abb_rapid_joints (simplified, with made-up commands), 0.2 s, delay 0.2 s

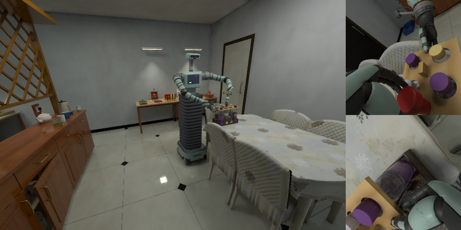R joints 52 10 -75 53 124 -39 116, 445 150 210, 0 100 0, 0 0 -100, 2, tips 13 31 105, 18 45 106, 4 47 105. L joints 38 71 -59 99 98 -42 -10, 448 290 267, 0 1 -100, -66 75 1, 48, tips 13 -9 104, 20 -70 106, 5 -69 106. Torso joints 449. Base. Camera 1753 -873 675, -90 29 -31, 32 95 -4
T_ROB_R: MoveAbsJ [52.3,9.7,-74.7,52.8,124.2,-38.5,116.2], v10, fine, tool0;
T_ROB_R: g_MoveTo 2.2;
T_ROB_R: Set_thumb [13.0,31.2,104.5];
T_ROB_R: Set_index [17.8,45.4,106.1];
T_ROB_R: Set_middle [3.6,46.6,104.6];
T_ROB_L: MoveAbsJ [38.4,71.1,-58.5,98.9,97.7,-42.2,-10.0], v10, fine, tool0;
T_ROB_L: g_MoveTo 48.1;
T_ROB_L: Set_thumb [13.0,-8.9,104.5];
T_ROB_L: Set_index [19.6,-69.8,105.6];
T_ROB_L: Set_middle [5.1,-69.4,105.7];
Set_torso [449.0];
Set_base [0.0,0.0,0.0];

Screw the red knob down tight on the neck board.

T_ROB_R: MoveAbsJ [52.2,9.7,-74.6,52.7,124.2,-38.6,116.1], v10, fine, tool0;
T_ROB_R: g_MoveTo 0.0;
T_ROB_R: Set_thumb [17.9,58.3,92.4];
T_ROB_R: Set_index [15.5,24.5,96.1];
T_ROB_R: Set_middle [4.1,38.7,100.2];
T_ROB_L: MoveAbsJ [28.5,65.8,-48.4,112.1,52.3,-64.5,72.1], v300, fine, tool0;
T_ROB_L: g_MoveTo 48.5;
T_ROB_L: Set_thumb [12.8,-8.7,104.5];
T_ROB_L: Set_index [19.6,-70.0,105.6];
T_ROB_L: Set_middle [5.1,-69.6,105.7];
Set_base [0.0,-0.1,0.0];
